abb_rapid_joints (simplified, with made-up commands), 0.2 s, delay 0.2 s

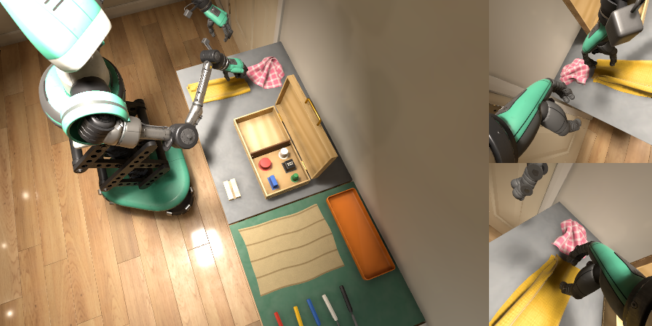R joints 57 10 -55 86 18 -82 48, 581 27 68, 0 0 -100, 100 10 0, 44, tips 15 17 124, 24 76 125, 6 76 125, -10 40 66, -21 39 59. L joints 85 59 -79 97 85 -54 -4, 574 201 141, 1 -1 -100, -77 64 -1, 44, tips 15 -17 124, 24 -76 125, 6 -76 125, -10 -41 65, -21 -39 60. Torso joints 230. Base. Camera 311 -826 1230, 13 35 -93, 94 -34 0
T_ROB_R: MoveAbsJ [56.8,10.4,-54.9,86.0,17.8,-82.2,47.7], v10, fine, tool0;
T_ROB_R: g_MoveTo 44.3;
T_ROB_R: Set_thumb [15.0,17.1,124.0];
T_ROB_R: Set_index [24.1,76.4,125.4];
T_ROB_R: Set_middle [6.2,76.3,125.1];
T_ROB_R: Set_ring [-9.8,40.1,65.9];
T_ROB_R: Set_little [-21.5,38.8,59.4];
T_ROB_L: MoveAbsJ [85.0,58.8,-78.5,96.8,85.5,-53.5,-3.5], v10, fine, tool0;
T_ROB_L: g_MoveTo 44.1;
T_ROB_L: Set_thumb [14.7,-17.1,124.2];
T_ROB_L: Set_index [23.6,-76.2,125.3];
T_ROB_L: Set_middle [6.1,-76.2,125.1];
T_ROB_L: Set_ring [-9.7,-40.7,65.4];
T_ROB_L: Set_little [-21.1,-39.0,59.6];
Set_torso [230.5];
Set_base [0.0,0.0,0.0];

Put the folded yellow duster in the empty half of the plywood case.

T_ROB_R: MoveAbsJ [58.9,5.7,-54.5,77.3,12.4,-83.4,54.9], v200, fine, tool0;
T_ROB_R: Set_thumb [15.1,16.9,124.0];
T_ROB_R: Set_index [24.0,75.8,124.7];
T_ROB_R: Set_middle [6.1,76.4,125.1];
T_ROB_R: Set_ring [-9.9,39.8,66.1];
T_ROB_R: Set_little [-21.0,39.0,59.2];
T_ROB_L: MoveAbsJ [85.0,58.8,-78.5,96.8,85.4,-53.5,-3.5], v10, fine, tool0;
T_ROB_L: Set_thumb [14.8,-16.9,124.2];
T_ROB_L: Set_index [23.5,-76.0,125.1];
T_ROB_L: Set_middle [6.1,-76.3,125.1];
T_ROB_L: Set_ring [-9.7,-40.7,65.2];
T_ROB_L: Set_little [-20.5,-38.7,59.6];
